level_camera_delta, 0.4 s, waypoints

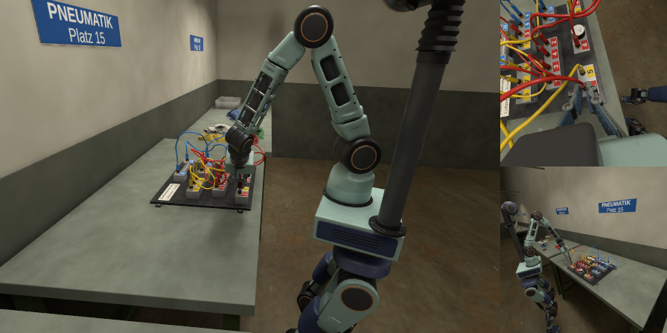R -21 466 960, 0 81 58, 100 1 -2, 11. Base. Camera 1445, 2 38 93, 100 -4 0

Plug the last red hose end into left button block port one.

R500508500499500500489 B500500500
